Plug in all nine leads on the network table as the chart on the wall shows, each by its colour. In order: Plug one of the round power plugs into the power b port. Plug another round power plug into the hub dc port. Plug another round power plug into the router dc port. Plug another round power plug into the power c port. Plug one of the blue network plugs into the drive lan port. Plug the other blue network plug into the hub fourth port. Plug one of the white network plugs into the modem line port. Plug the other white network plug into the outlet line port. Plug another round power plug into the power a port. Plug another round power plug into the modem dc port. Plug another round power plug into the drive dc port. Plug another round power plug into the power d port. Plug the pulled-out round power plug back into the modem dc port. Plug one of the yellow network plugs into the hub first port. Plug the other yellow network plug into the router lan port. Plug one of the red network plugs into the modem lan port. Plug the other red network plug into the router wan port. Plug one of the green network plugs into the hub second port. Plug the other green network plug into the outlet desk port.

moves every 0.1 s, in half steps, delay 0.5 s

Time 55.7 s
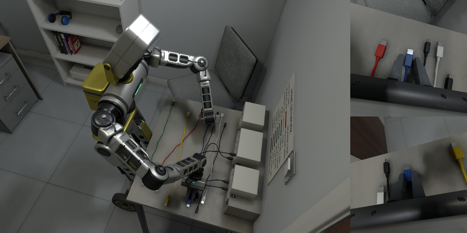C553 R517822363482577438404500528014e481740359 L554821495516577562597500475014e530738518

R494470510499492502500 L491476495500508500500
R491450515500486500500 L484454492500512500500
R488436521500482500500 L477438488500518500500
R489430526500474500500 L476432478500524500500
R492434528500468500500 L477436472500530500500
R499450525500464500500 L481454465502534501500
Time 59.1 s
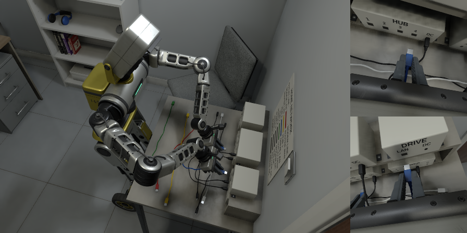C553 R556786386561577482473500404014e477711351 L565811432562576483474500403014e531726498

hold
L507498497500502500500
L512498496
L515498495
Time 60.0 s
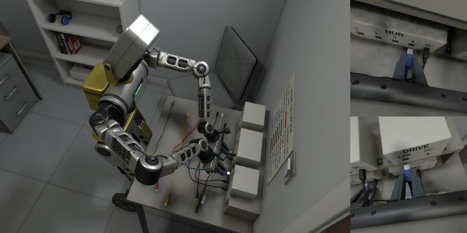C553 R557786386561577482473500404014e477711351 L572814430562576483473500404014e530728496

L516500496499500497500
R502502501 L518498497
L518498497
L522498495498500496500
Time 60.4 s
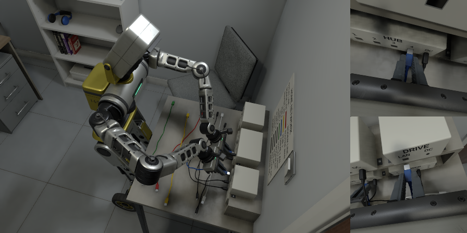C553 R557786386561577482473500404014e477711351 L574814429562577483473500404014e530728495

L526498495
L529498494
L527498493
hold
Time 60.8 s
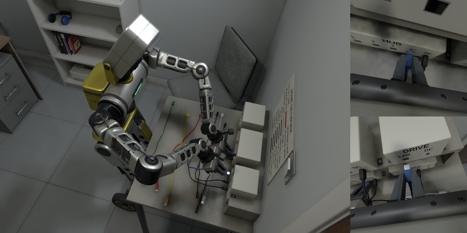C553 R557786386562577482473500404014e477711352 L575814429562577483473500404014e530729495

hold
L516498496499500497500
L510500499
L503500499
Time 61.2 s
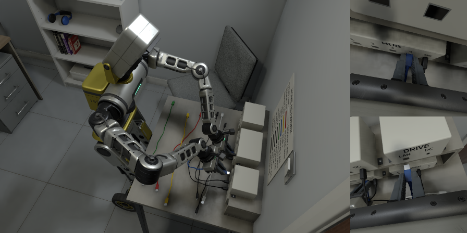C553 R557786386562577482473500404014e477711352 L577814428562577483473500404014e530729494

L497500501500498500500
hold
L497500501500500500500
hold
hold
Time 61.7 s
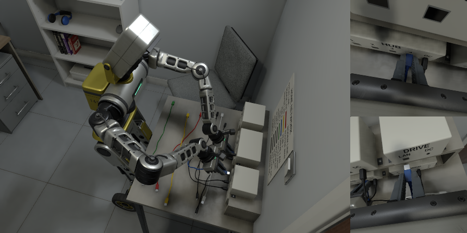C553 R557786386561577482473500404014e477711351 L577814428562577483473500404014e530729495

L496500502500500500510
L496500502500500500509
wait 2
R503500499 L495496501
R508500498 L484488504
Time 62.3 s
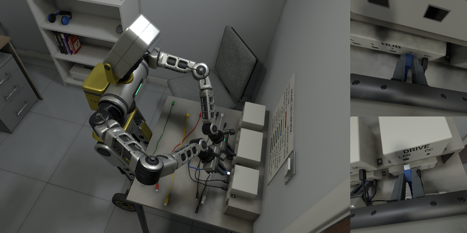C553 R557786386561577482473500404014e477711351 L576814428562576483473500404015e530729495

R512502496500498500500 L469476509
R512502496 L457464516
R509500496 L449448523500498500500
R511498497 L448432532500496500500
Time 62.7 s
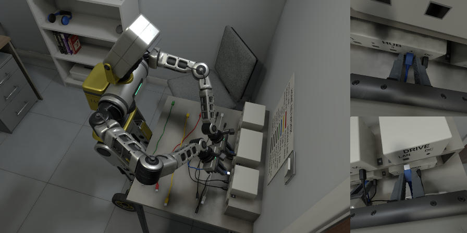C553 R557786386561577482473500404014e477711352 L576814429562576483473500404023e530728495

R511500497 L450426540500494500500
R511500497 L452426548500488500500
R513500498499500497500 L461434561502480501500
R516500496 L476452572502472501500
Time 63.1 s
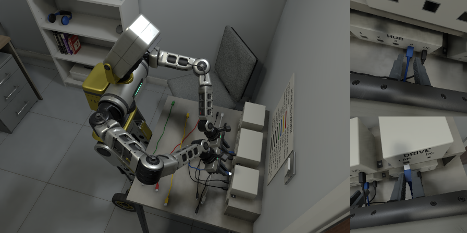C553 R560787385562577483473500404014e478712352 L568807431562576483473500404023e532721500

R519500495 L488468579502466501500e496472537
R519500495499500497500 L495480579500464500500e495478535
R523500493 L501488575500464500500
R526500492e510496511 L502492574501462503500
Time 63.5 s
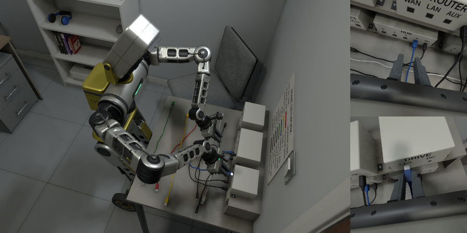C553 R562786385561577483473500404014e479712353 L557791441564576487480499402023e532710510

R527500493e510494511 L502490574501462503500
Re506500506 L501490573502464501500
L500492566502468501500
L501494557500472500500
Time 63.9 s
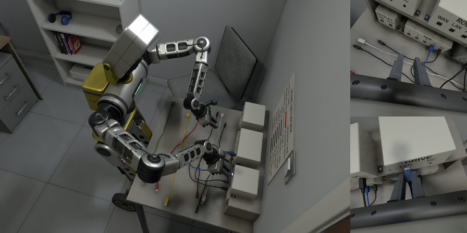C553 R563786384562577482473500404014e479712354 L554784458565576502504499400023e531705518

L501494545500478500500
L502496532502484501500
L503500518
L504502505500498500500
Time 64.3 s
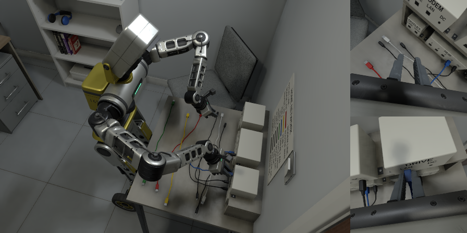C553 R564786384561577482473500404014e480711354 L553782474561577520532500405023e530704526

hold
hold
hold
hold
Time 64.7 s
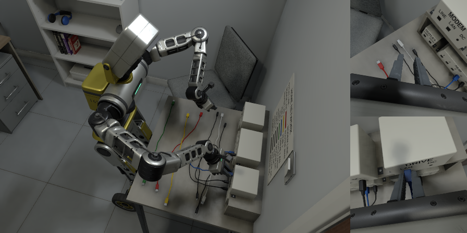C553 R564786384561577482473499404014e480711354 L553780483557577529545500411023e529704530

L508504498
L508506498
hold
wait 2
R515500498
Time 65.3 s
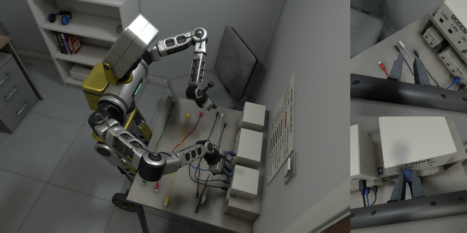C553 R564786384561577482473499404014e480711354 L553780483558576529546500411023e529704530

R508500498501500498500
R503500499
R497500501 L503500499
R496500502
hold
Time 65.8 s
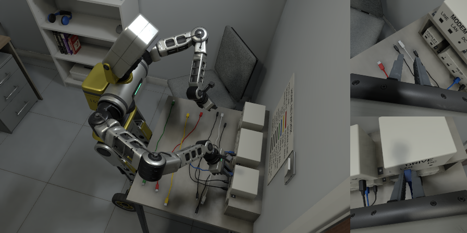C553 R564786384561577482473499404014e480711354 L554780483558576529546500411023e529704530

hold
R500500500
hold
hold
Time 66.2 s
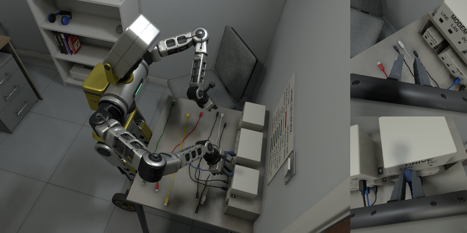C553 R564786384562577483473500404014e479711354 L554781483557577529546500411023e529704530

hold
R498500499500500500510
R498500499500500500509
hold
hold
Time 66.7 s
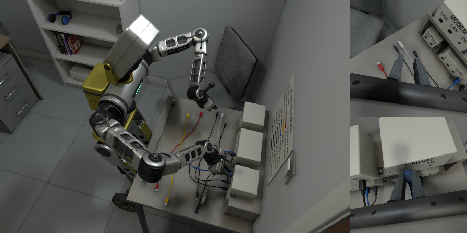C553 R564786384562577483473500404014e479711354 L554781483557577529546500411023e529704530

R495498501 L502502501500498500500
R481492505 L504502505500492500500
R464486509500502500500 L508504507501486498500
R447478510500506500500 L514506511503480499500
R431474510499514502500 L518510516503476499500
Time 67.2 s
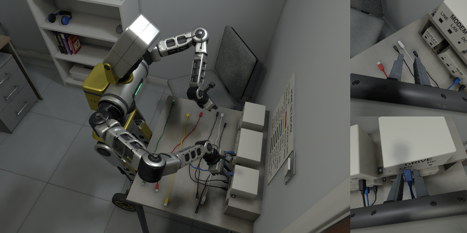C553 R563786384562577483473500404023e479711354 L554781483557577529545500411023e529704530

R418472504499524502500 L521512520502470497500
R421476499500532500500 L523514521502466497500
R444488492500536500500 L525512520504464498500
R468500488498538499500 L524514522504464498500
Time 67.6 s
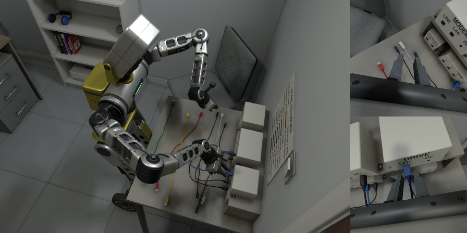C553 R558784385562577482472500404023e476709351 L555781484555576534552500415023e530705528

R485508486498538499500 L524516522502464497500
R493510484498538499500e528504524 L524522519502464497500
R494510482497538501500 L525534517504466498500
R494510482497536501500 L524550514503470499500
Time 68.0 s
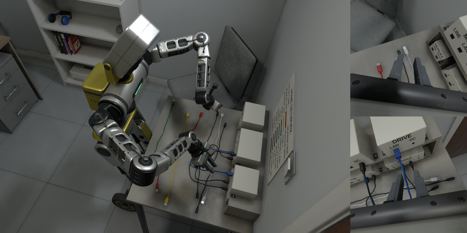C553 R541779386557577471454500411023e473707348 L560784488547574548571501429023e531709524

R495510485498536499500 L522564511501476498500
R493510484497536498500 L519570507501480498500
R493512484497536498500 L516568505501486498500
R495510485498536499500 L511560502501490498500
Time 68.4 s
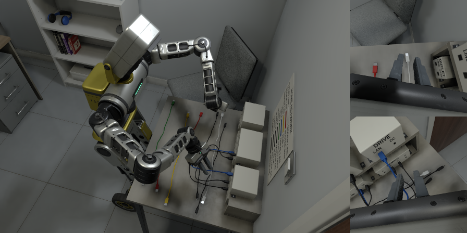C553 R538780383547576454431499428023e478708353 L566788492533572561588500452023e532715519

R492510486498538499500 L509546501501494498500
R492510486498536499500 L504528500500496500500
R492512486498536499500 L503512499
R494512487498536499500
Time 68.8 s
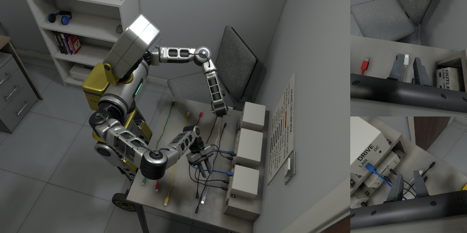C553 R537782379533574442414499450023e483711357 L570802495522571567595500469023e532726512

R494514487498536499500
R496520488497536498500
R497532489498534499500
R500546488497532501500
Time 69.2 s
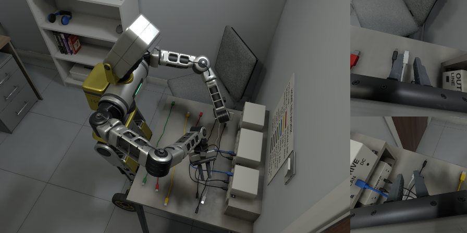C553 R535785376516573434403499476023e486715361 L572811495519571568596500473023e532731509

R503558488497530501500
R505566491498526499500
R507568492498522499500
R507562492500516500500
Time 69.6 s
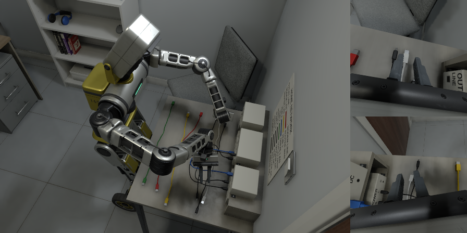C553 R534789373497572431400500504023e489720365 L572811495519571568596500473023e532731509

R506548494500512500500
R504530498500508500500
R503512499
hold
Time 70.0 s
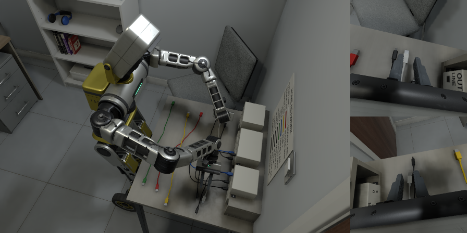C553 R535802371482571432403500525023e492731373 L572811495519571568596500473023e532731509

R501500498
R501500498
hold
L500500500
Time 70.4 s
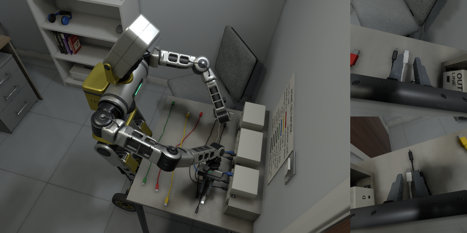C553 R535811370477571434406500533023e493736377 L572811495519571568596500473023e532731509

L497498501
L496498502
hold
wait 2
R501508494 L502510504500500500505
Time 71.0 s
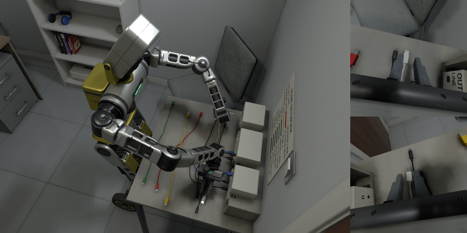C553 R536811370477571434406501533023e493736376 L572811495519571568596500473023e532731509

R502520489 L505520508
R501530487498502503500 L505530510
R501534487 L506534513
R501530491 L504532509
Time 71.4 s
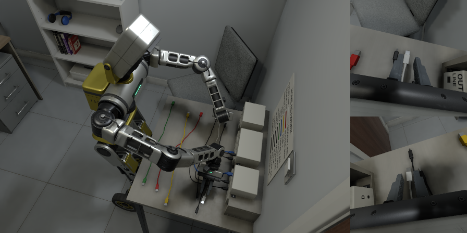C553 R536811370477571434406501533023e493736376 L571811495519571568596500473023e532731510

R500522496 L504526505500502500500
R505512496 L501520503
R509504496 L500516500
R511502497 L500510500
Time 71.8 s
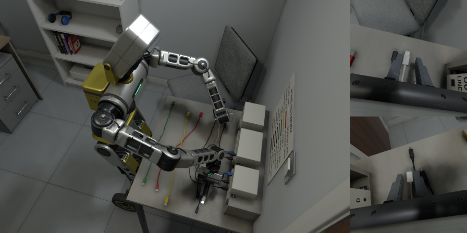C553 R536817368477571433406501533023e493740379 L572817498519571568596500473028e531735509

R508504498
R504508498
R503510499
hold
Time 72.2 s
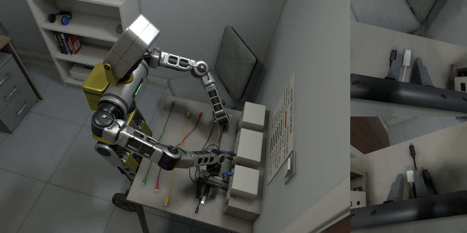C553 R537820367476570433406500534023e493743382 L573821498519571568596500472028e530738508

R500502500
hold
R500500500499500502477 L500504500500500500472
R500500500
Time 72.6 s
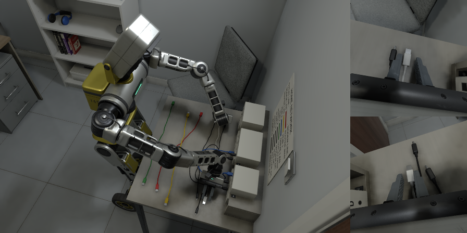C553 R538821366476570433406500534023e493744384 L573821498520570568596500472028e530738508

hold
hold
hold
hold
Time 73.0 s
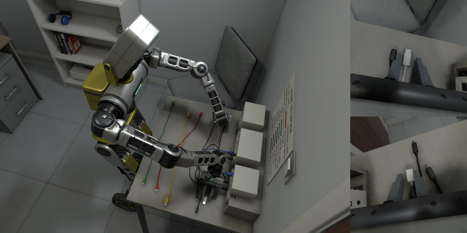C553 R538821366476570433406500534014e493745384 L573821498520570568596500472014e530738508

R495488504500498500500 L493492500497502501500
R489474507500494500500 L484476500497506501500
R478458513500490500500 L473456502500510500500
R465446519502486501500 L460444501500516500500
R451444527502478501500 L442442503500522500500
R439450531500472500500 L426448507502528501500
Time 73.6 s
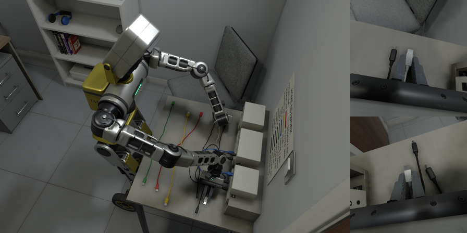C553 R538821367476570433406499533014e493744383 L572821498520571568596500472014e530737509

R431462533500468500500 L416460508502534501500
R430472535501466503500 L414470507502536501500
R430478535499466502500 L414476507502536501500e499474518
R430478535500466500500 L413478506500536500500
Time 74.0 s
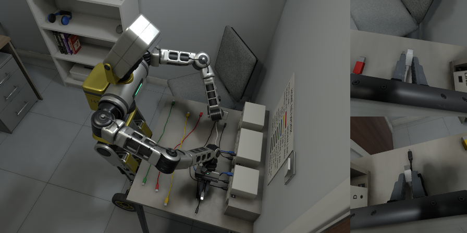C553 R531810371485570431402499521014e491733371 L563810498529571564592499460014e532727518

R429478537502464501500 L415476505500536500500
R429480537501464503500 L423476500500536500500
R442478538499466502500 L441478490502534501500
R456478541499466502500 L462482477502534501500
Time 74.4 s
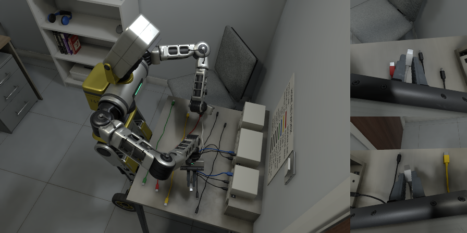C553 R515803378503570429400500495014e487726362 L545802500545571555578500437014e532719526

R483478548500464500500 L488484462500536500500
R512476554500464500500 L506484452500536500500
R544474559500466500500 L518484443500536500500
R563474562500468500500 L524486440500538500500
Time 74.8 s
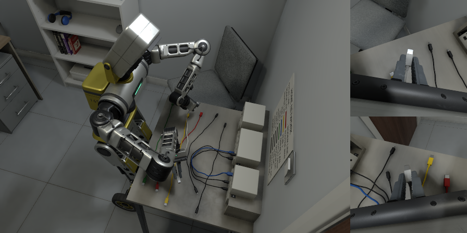C553 R501798386522571433405499469014e486723361 L528797500558571540558499418014e532717525

R565476555500472500500 L527486439500538500500
R557480546498476499500 L527486439500536500500
R543484533498482499500 L524484440500536500500
R527490521500488500500 L523486442498534499500
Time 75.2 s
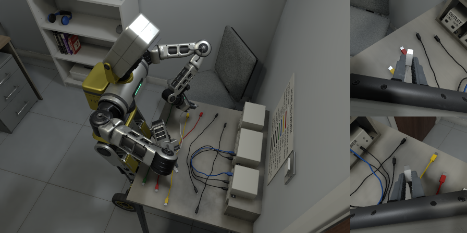C553 R503793398539570441417499444014e490720367 L528793490567570524533500406014e532713519

R512496512 L520488447498530499500
L517488456500526500500e495488509
R500500500 L511492469500520500500e497502517
L507494481500514500500e498508515
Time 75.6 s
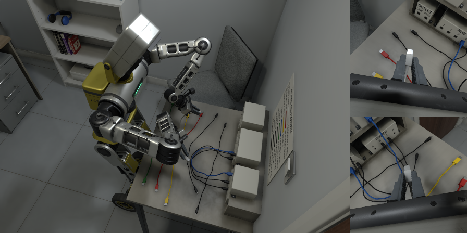C553 R515788408549570448428499430014e494715374 L534790476571570504506500400014e532706517

L503498490
hold
hold
hold
